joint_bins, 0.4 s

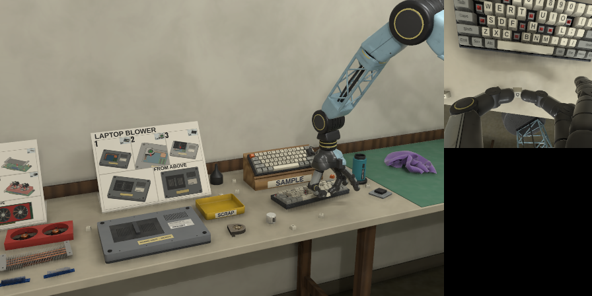R joints 21 56 -14 88 14 38 91, 696 -384 63, -3 -4 -100, -65 -76 5, 11, tips 0 -19 158, 30 113 166, 0 15 160, -30 113 166. Torso joints 592. Base. Camera 534 1180 744, 32 -90 -31, -94 -33 -2

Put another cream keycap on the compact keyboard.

126 155 125 64 128 165 147 0 128 128 128 128 128 128 128 128 128 128 128 128 129 128 128 128
